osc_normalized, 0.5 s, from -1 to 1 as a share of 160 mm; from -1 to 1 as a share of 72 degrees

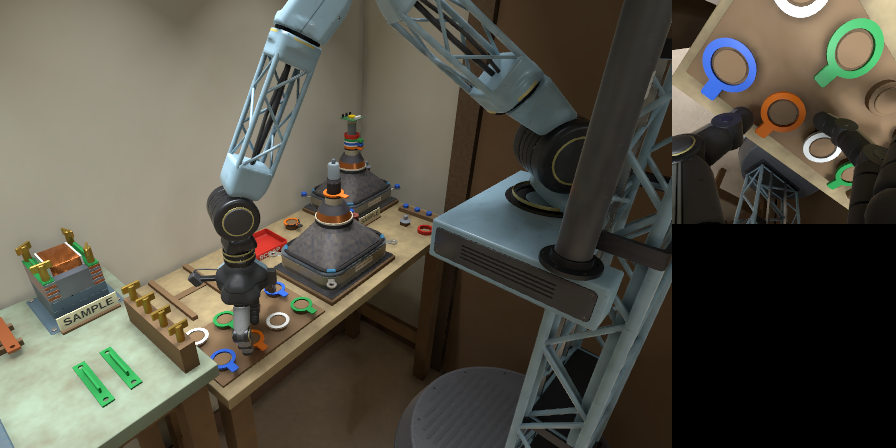R 404 511 31, 0 -1 -100, 74 -67 0, 63, tips 0 -44 176, 30 123 158, 0 42 178, -30 124 157. Camera -208 834 646, 64 -60 -48, -69 -73 -1

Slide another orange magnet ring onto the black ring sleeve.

[0.000, 0.001, -0.079, 0.000, 0.000, 0.000, 0.16, 0.000, 0.000, 0.000, 0.000, 0.000, 0.000, 0.000, 0.000, 0.000, 0.000, 0.000, 0.000]
